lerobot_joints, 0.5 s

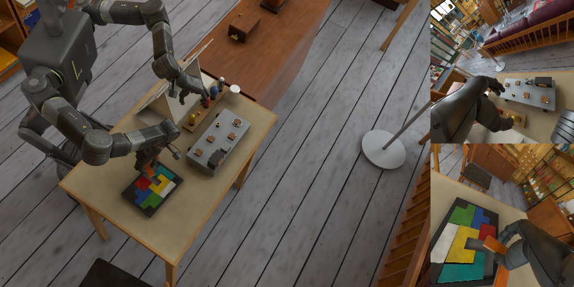R joints 95 34 -116 86 -80 105 5, 423 -276 63, -3 -1 -100, -71 -71 3, 22, tips 15 27 124, 23 65 125, 7 65 125, -10 42 56, -22 41 51. L joints 109 -3 -89 65 69 -96 86, 554 -69 311, 0 0 -100, -94 -35 0, 61, tips 15 -9 124, 24 -85 125, 6 -85 126, -10 -41 66, -21 -39 59. Torso joints 324. Base. Camera 708 -929 1495, -2 51 -86, 97 22 10
{"right_j1.pos": 95.3, "right_j2.pos": 33.8, "right_j3.pos": -116.3, "right_j4.pos": 86.4, "right_j5.pos": -80.4, "right_j6.pos": 104.7, "right_j7.pos": 5.3, "right_grip.pos": 23, "right_thumb_x.pos": 15.2, "right_thumb_y.pos": 27.4, "right_thumb_z.pos": 124.1, "right_index_x.pos": 23.4, "right_index_y.pos": 64.6, "right_index_z.pos": 125.0, "right_middle_x.pos": 6.6, "right_middle_y.pos": 65.0, "right_middle_z.pos": 124.9, "right_ring_x.pos": -10.0, "right_ring_y.pos": 42.0, "right_ring_z.pos": 56.2, "right_little_x.pos": -21.8, "right_little_y.pos": 41.2, "right_little_z.pos": 51.0, "left_j1.pos": 108.8, "left_j2.pos": -3.4, "left_j3.pos": -88.9, "left_j4.pos": 65.1, "left_j5.pos": 68.7, "left_j6.pos": -96.0, "left_j7.pos": 86.0, "left_grip.pos": 64, "left_thumb_x.pos": 14.9, "left_thumb_y.pos": -8.6, "left_thumb_z.pos": 124.2, "left_index_x.pos": 23.9, "left_index_y.pos": -84.7, "left_index_z.pos": 125.4, "left_middle_x.pos": 6.5, "left_middle_y.pos": -84.6, "left_middle_z.pos": 125.6, "left_ring_x.pos": -10.0, "left_ring_y.pos": -40.5, "left_ring_z.pos": 65.8, "left_little_x.pos": -21.5, "left_little_y.pos": -38.7, "left_little_z.pos": 59.4, "t1.pos": 323.7, "forward.pos": 0.0, "left.pos": 0.0, "turn_left.pos": 0.0}

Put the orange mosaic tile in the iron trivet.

{"right_j1.pos": 94.5, "right_j2.pos": 33.3, "right_j3.pos": -120.1, "right_j4.pos": 87.1, "right_j5.pos": -93.0, "right_j6.pos": 100.0, "right_j7.pos": -11.2, "right_grip.pos": 8, "right_thumb_x.pos": 16.3, "right_thumb_y.pos": 40.2, "right_thumb_z.pos": 121.5, "right_index_x.pos": 22.8, "right_index_y.pos": 59.1, "right_index_z.pos": 123.8, "right_middle_x.pos": 6.3, "right_middle_y.pos": 60.0, "right_middle_z.pos": 123.2, "right_ring_x.pos": -10.1, "right_ring_y.pos": 42.2, "right_ring_z.pos": 56.1, "right_little_x.pos": -21.0, "right_little_y.pos": 40.3, "right_little_z.pos": 51.7, "left_j1.pos": 108.8, "left_j2.pos": -3.4, "left_j3.pos": -88.8, "left_j4.pos": 65.2, "left_j5.pos": 68.7, "left_j6.pos": -96.0, "left_j7.pos": 86.0, "left_grip.pos": 64, "left_thumb_x.pos": 14.8, "left_thumb_y.pos": -8.9, "left_thumb_z.pos": 124.2, "left_index_x.pos": 23.9, "left_index_y.pos": -84.9, "left_index_z.pos": 125.4, "left_middle_x.pos": 6.5, "left_middle_y.pos": -84.8, "left_middle_z.pos": 125.6, "left_ring_x.pos": -10.0, "left_ring_y.pos": -40.5, "left_ring_z.pos": 65.9, "left_little_x.pos": -21.2, "left_little_y.pos": -38.8, "left_little_z.pos": 59.4, "t1.pos": 324.2, "forward.pos": 0.0, "left.pos": 0.0, "turn_left.pos": 0.0}
